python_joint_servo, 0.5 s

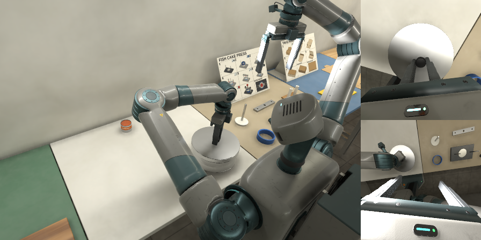R joints 163 45 -108 101 147 -115 81, 337 -278 474, 0 0 -100, -34 -94 0, 128. L joints 109 0 -92 105 108 -83 129, 428 -128 108, 0 0 -100, 42 -91 0, 33. Torso joints 605. Camera -117 567 882, 60 -51 -61, -62 -78 5
right.servo_j([2.845, 0.794, -1.879, 1.759, 2.573, -2.010, 1.408])
right.gripper.move(0.128)
left.servo_j([1.906, -0.002, -1.611, 1.835, 1.887, -1.448, 2.245])
left.gripper.move(0.033)
torso.move(0.605)

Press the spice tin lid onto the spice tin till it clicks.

left.servo_j([1.900, -0.004, -1.617, 1.843, 1.879, -1.441, 2.253])
left.gripper.move(0.023)
